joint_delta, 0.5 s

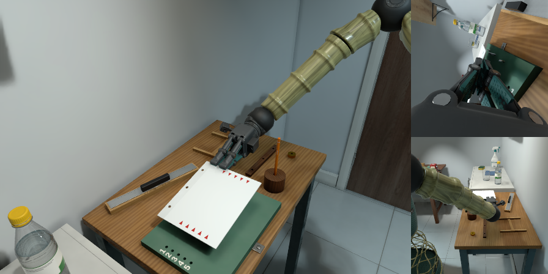R joints 126 21 35 105 65 -49 129, 714 119 869, -6 99 -14, 1 -14 -99, 1. Torso joints 397. Base. Camera 308 639 1375, 56 -63 -53, -77 -64 -4

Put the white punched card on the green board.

R489500506510507509481499 B500500500
